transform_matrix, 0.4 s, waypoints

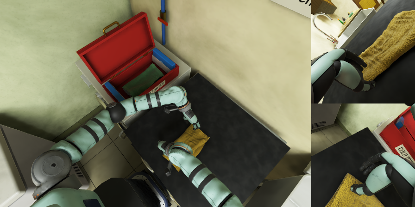R 399 77 891, 0 -14 -99, -5 99 -14, 37, tips 13 15 105, 18 64 105, 3 64 106. L 588 86 891, 0 -15 -99, -6 99 -15, 36, tips 13 -15 104, 17 -64 105, 3 -64 105. Base. Camera 322 -23 1693, 24 37 -90, 75 -66 -7
right matrix: -0.999 -0.048 0.003 0.399 -0.048 0.989 -0.141 0.077 0.003 -0.141 -0.990 0.891; gripper: 0.037; thumb: 0.013 0.015 0.105; index: 0.018 0.064 0.105; middle: 0.003 0.064 0.106
left matrix: -0.998 -0.064 0.002 0.588 -0.063 0.987 -0.145 0.086 0.007 -0.145 -0.989 0.891; gripper: 0.036; thumb: 0.013 -0.015 0.104; index: 0.017 -0.064 0.105; middle: 0.003 -0.064 0.105
base: 0.000 0.000 0.000

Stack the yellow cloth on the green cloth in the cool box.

right matrix: -0.999 -0.049 0.005 0.399 -0.049 0.988 -0.147 0.074 0.002 -0.147 -0.989 0.869; thumb: 0.012 0.015 0.105
left matrix: -0.999 -0.049 0.007 0.587 -0.050 0.986 -0.161 0.085 0.001 -0.161 -0.987 0.869; gripper: 0.037; index: 0.017 -0.065 0.105; middle: 0.003 -0.063 0.106
